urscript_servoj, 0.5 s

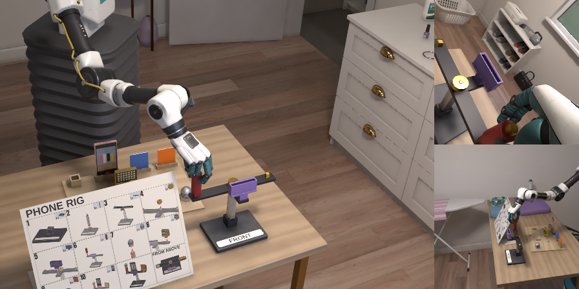R joints 39 31 66 23 -69 2, 591 -506 237, 2 -1 -100, 97 -26 2, 20, tips 14 28 124, 24 63 125, 6 64 125, -10 43 56, -22 42 51. Torso joints 454. Base. Camera 1054 -1870 1373, -23 78 -58, 94 32 5
servoj([0.6768, 0.5427, 1.1479, 0.4065, -1.2065, 0.0365])
rq_move(202)
set_thumb([0.014, 0.028, 0.124])
set_index([0.024, 0.063, 0.125])
set_middle([0.006, 0.064, 0.125])
set_ring([-0.010, 0.043, 0.056])
set_little([-0.022, 0.042, 0.051])
set_torso([0.454])
set_base([0.000, 0.000, 0.0000])

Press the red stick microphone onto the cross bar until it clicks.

servoj([0.6774, 0.5489, 1.1818, 0.4105, -1.2516, 0.0476])
rq_move(241)
set_thumb([0.017, 0.057, 0.113])
set_index([0.022, 0.049, 0.120])
set_middle([0.006, 0.049, 0.118])
set_ring([-0.011, 0.043, 0.056])
set_little([-0.021, 0.042, 0.051])
set_base([0.000, 0.000, -0.0002])
